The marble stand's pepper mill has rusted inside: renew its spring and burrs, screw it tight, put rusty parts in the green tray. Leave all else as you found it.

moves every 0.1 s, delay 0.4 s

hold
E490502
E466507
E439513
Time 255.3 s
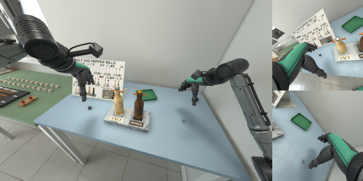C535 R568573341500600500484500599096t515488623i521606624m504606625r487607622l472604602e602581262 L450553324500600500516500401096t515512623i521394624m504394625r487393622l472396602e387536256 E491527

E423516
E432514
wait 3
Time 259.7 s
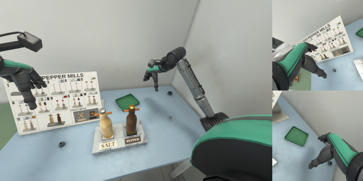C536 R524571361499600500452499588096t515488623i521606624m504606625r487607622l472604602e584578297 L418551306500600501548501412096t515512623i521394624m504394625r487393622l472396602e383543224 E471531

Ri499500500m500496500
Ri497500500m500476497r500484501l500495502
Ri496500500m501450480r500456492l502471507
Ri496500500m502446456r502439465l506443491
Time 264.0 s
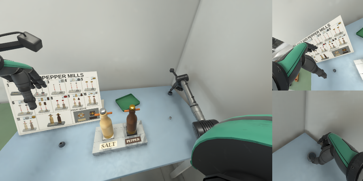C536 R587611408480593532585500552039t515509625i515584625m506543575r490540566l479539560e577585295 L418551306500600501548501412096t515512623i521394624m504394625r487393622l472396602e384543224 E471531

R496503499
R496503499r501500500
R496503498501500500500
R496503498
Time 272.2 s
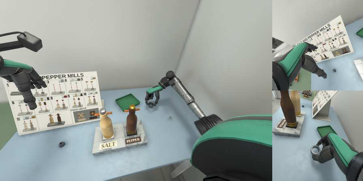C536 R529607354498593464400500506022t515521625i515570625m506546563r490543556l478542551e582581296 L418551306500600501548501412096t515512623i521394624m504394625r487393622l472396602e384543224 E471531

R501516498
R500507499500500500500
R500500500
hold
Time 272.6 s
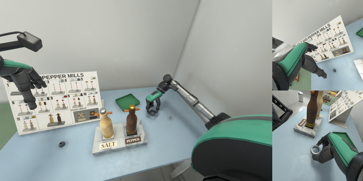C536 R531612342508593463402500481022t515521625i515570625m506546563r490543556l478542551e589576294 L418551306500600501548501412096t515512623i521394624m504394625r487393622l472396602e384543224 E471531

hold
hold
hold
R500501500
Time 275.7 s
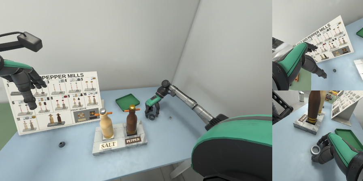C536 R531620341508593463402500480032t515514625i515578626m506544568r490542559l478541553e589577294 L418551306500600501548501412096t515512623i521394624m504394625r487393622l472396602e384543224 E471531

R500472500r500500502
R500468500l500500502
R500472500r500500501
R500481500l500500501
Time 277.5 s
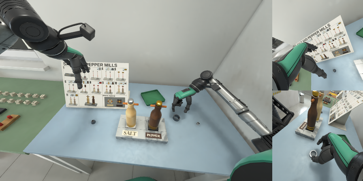C540 R571603323494593463401500517032t515514625i515579626m506543574r490540566l479539560e610572259 L453549330500600501513501401096t515512623i521394624m504394625r487393622l472396602e391541266 E493535

hold
hold
hold
hold
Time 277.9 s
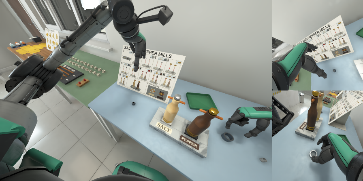C545 R607601282478593469419500559032t515514625i515579626m506543574r490540566l479539560e614570207 L505547340500600501468501405096t515512623i521394624m504394625r487393622l472396602e421539310 E519540

hold
R500498500 L500499500
R500493500e498497500 L500493499e506505499
R500485500501500500500e496491501 L500484499e513506498
R500479500e494485502 L500478499501500500500e516503495
R500480499e493484503 L499480499e515502494
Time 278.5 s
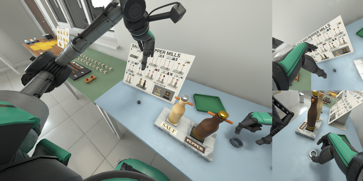C545 R609601278477593470421500562032t515514625i515579626m506543574r490540566l479539560e613570203 L509547340500600501464501407096t515512623i521394624m504394625r487393622l472396602e425539314 E521540

R499487499e494490503 L500488500e514506494
R499496500499500500500e496498503 L500498501499500500500e513511497
hold
R501501501
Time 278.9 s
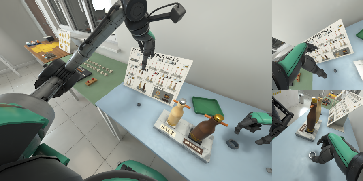C544 R610600280477593471422500562032t515514625i515579626m506543574r490540566l479539560e613573205 L510546342501600501464502407096t515512623i521394624m504394625r487393622l472396602e430547315 E521540

hold
hold
hold
Li499500500m500504500
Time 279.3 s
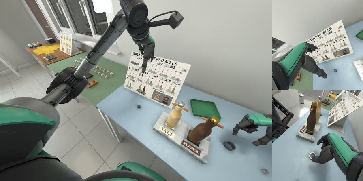C543 R610602281477593470422500562032t515514625i515579626m506543574r490540566l479539560e611574207 L511548343501600500464501407096t515512623i521394624m504394625r487393622l472396602e435553314 E521540

Li498500500m500524497r500516501l500505503
Li496500500m501550480r500544493l502529507
Li495500500m502553457r502561465l506558491
Lm502532458r503546448l507557462
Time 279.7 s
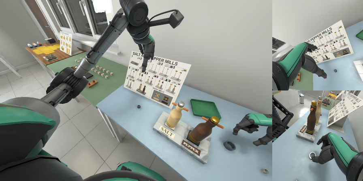C543 R611602281477593470422500562032t515514625i515579626m506543574r490540566l479539560e612574207 L511548343501600501464501407096t515512623i521394624m504394625r487393622l472396602e435553315 E521540

Lm501511475r502517459l504530455
Lr501503483l501506469
Lm500501495r500500497l500500491
Lr500500498l501500498
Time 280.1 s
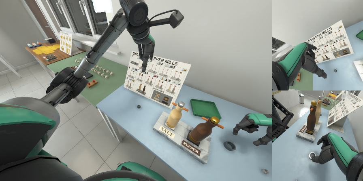C543 R611602281477593470422500562032t515514625i515579626m506543574r490540566l479539560e611574207 L511548343501600501464501407074t515512623i516395624m505452593r489452599l476445602e435553315 E521540

Rt500499500i500503500m500500503 Lr500499496l500499497
Rt500492501i501511501m499502518r500498509l501499503 Ll500499497
Rt500482500i504520500m498521540r499503531l501498519 Lr500500498
Rt500477499i505520499m498545544r496538553l498518543
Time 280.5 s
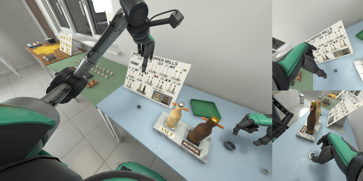C543 R611602281477593470422500562032t515514625i515579626m506543574r490540566l479539560e611574207 L511548343501600501464501407071t515512623i515396624m506456576r490460570l479462562e435553315 E521540

Rt500482498i504515498m499553530r497563543l493553542
Rm500537511r499552521l491563520
Rm500522500r501531501l495541499
Rm500510499r501513498l500518493
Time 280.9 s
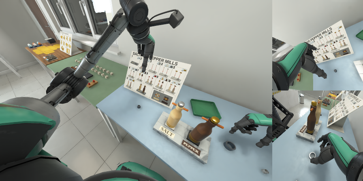C543 R611602281477593470422500562058t515501625i518595626m505554607r490539590l480536574e611574207 L511548343501600501464501407071t515512623i515396624m506456575r490459567l479461560e435553315 E521540

Rl501507496
Rr500503499
hold
hold
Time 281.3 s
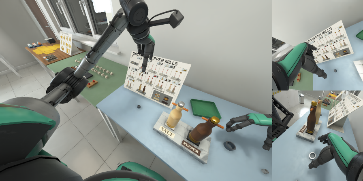C543 R611602281477593470422500562096t515488623i521604625m504604626r488602623l471599605e611574207 L511548343501600501464501407071t515512623i515396624m506456575r490459566l479461560e435553315 E521540

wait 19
R500495499500504503500t500505502i500499501m500499500r500499500e503495494 L500501500500505500500t500499500i500501500e493497499
R500490499500510507500t500506502i500495501m500495500r500495500l500497502e505492488 L500504501500512500500t500494501i500507501e485495498
R499484498500517512500e503494481 L499507501500520500500t500489501i500511500e480498496
R497481496500521516500t500503500m500496500r500496500 L499509501500526500500t500485501i500508499
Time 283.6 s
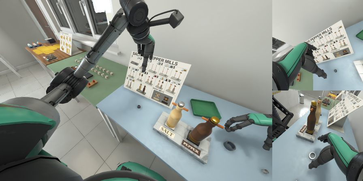C543 R611602281477593470422500562096t515488623i521604625m504606626r488607622l472604602e611574207 L511548343501600501464501407071t515512623i515396624m506456575r490459566l479461560e435553315 E521540

R495479495500524518500t500502500m500501500r500497500l500498501 L499509502500529500500t500487500i500505498
R493481494500526519500t500506501i500497500m500499500l500498501 L499510502500530500500t500488500i500507500
R491484493500526520500t500501500i501500500m500499500 L499510502500530499500t500487500i500512500
R488488492500526520500t500505501i500499500m500498500 L499510501500531499500t500488500i500513500
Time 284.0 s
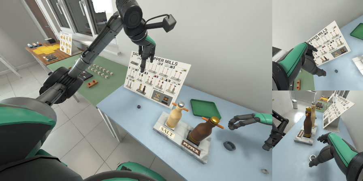C543 R610597280462589475433492574092t515493625i521599626m504602625r488602622l472602604e613572203 L511550344500600501446501416056t515503624i515408627m506456575r490459566l479461560e430552314 E521540

R484491491500526520500t500497499i500502500m500498500 L499509502500531500500t500499500i500501500
R481495489500526520500 L499509502500531500500t501486498i501513498m500500498r500500498l500500499
R479499488500526519500 L499509502500531500500t500501500i500503500m500500499r500500499l501500500
R478503487499526519500 L499509502500531500500t500498500i500502500m500500501
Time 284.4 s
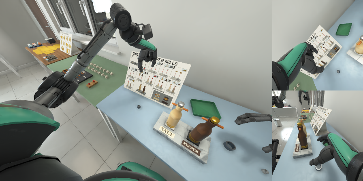C543 R606589279434575494467478592087t515497625i521598626m504601625r488600622l472600605e609575191 L510554344500600501416501445034t515487624i515419625m506456575r490459566l479461560e425555311 E521540

R479507488500525520500 L499510502500530500500i499497501m500500501r500500501l500500501
R481511488500525520500 L499510502500530500500
R483515490500526519500 L500510502500531500500
R484518491500526519500 L500509502500531500500
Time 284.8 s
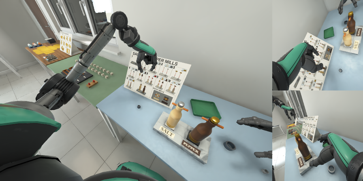C543 R598587275419555522509475596090t515495624i521600626m504599625r488600622l472599605e593584175 L510558345500600500401500486023t516480624i516427625m506456573r490460565l479461559e425557311 E521540

R487521493500525519500e442493479 L499510502500530500500
R489522494500523518500e458483476 L499510502500528500500e515490506
R492519495500519514500e474481478 L500508502500523500500e510487506
R495515496500514510500e485486485 L500506502501517500500e508490505
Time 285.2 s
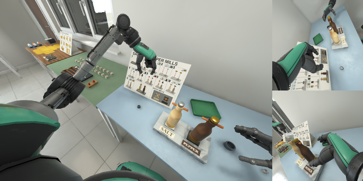C543 R590591272421533551549483586090t515495624i521600626m504599625r488600622l472599605e568590163 L510562346500600500404500528025t515481624i515425626m506456574r490460566l478461560e431557312 E521540

R498508498500507505500 L500503501501509500500
hold
L500500500500500501500
hold
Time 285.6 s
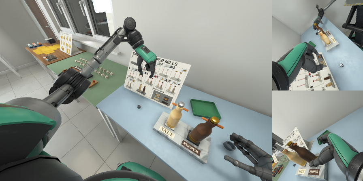C543 R587598271434516574574497567090t515495624i521600626m504599625r488600622l472599605e550585154 L510566347501600500420501560025t515481624i515425626m506456574r490460566l478461560e437554315 E521540

L500499500500500500500
B499500497
B497501489
B493501476
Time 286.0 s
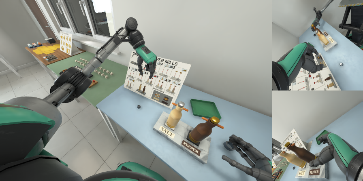C543 R587600271437514576577500564090t515495624i521600626m504599625r488600622l472599605e548583152 L510566347500600500424500565025t515481624i515425626m506456574r490460566l478461560e438553315 E521540

B489502463
B486503451
B483504440
B480504431
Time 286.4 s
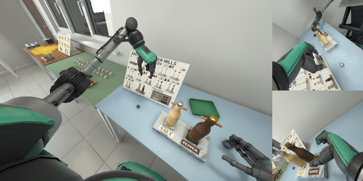C543 R587600271436514576577500564090t515495624i521600626m504599625r488600622l472599605e548583152 L510566347500600500424500565025t515481624i515425626m506456574r490460566l478461560e437553315 E521540

B478505424
B477505420
B476506417
B476505417
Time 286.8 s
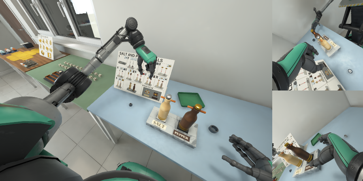C543 R587600271436514576577500564090t515495624i521600626m504599625r488600622l472599605e550583154 L510566347500600500424500565025t515481624i515425626m506456574r490460566l478461560e436553314 E521540

B477506419
L499500500 B478505424
B480505431
B483503440
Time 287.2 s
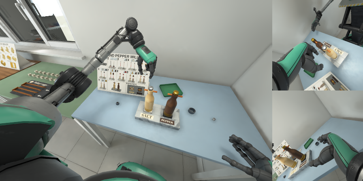C543 R587600271436514576577500564090t515495624i521600626m504599625r488600622l472599605e550583155 L510566347500600500424500565025t515481624i515425626m506456574r490460566l478461560e436553315 E521540

B486503450
B489502462
B493501475
B496500488
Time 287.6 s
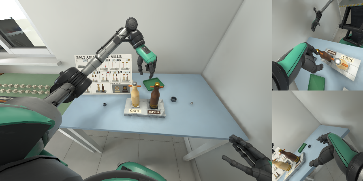C543 R587600271436514576577499564090t515495624i521600626m504599625r488600622l472599605e550583154 L510566347500600500424500565025t515481624i515425626m506456574r490460566l478461560e437553315 E521540

hold
hold
hold
hold
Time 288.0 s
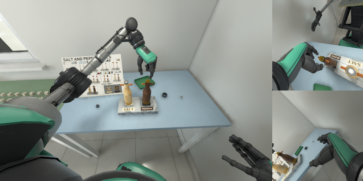C543 R587600271436514576577499564090t515495624i521600626m504599625r488600622l472599605e548583153 L510566347500600500424500565025t515481624i515425626m506456574r490460566l478461560e438553315 E521540

hold
Re504497497
Re514491492
Re521486488
Re524485488
